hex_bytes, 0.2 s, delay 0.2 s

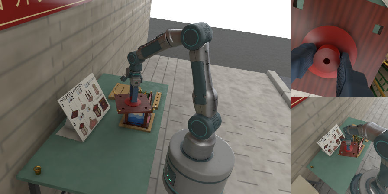R -2 692 1144, -1 100 -1, -22 0 98, 39. Base. Camera 985, 6 51 86, 99 -11 0

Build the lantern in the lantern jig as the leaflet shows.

721A108358008129D6AC3800800800
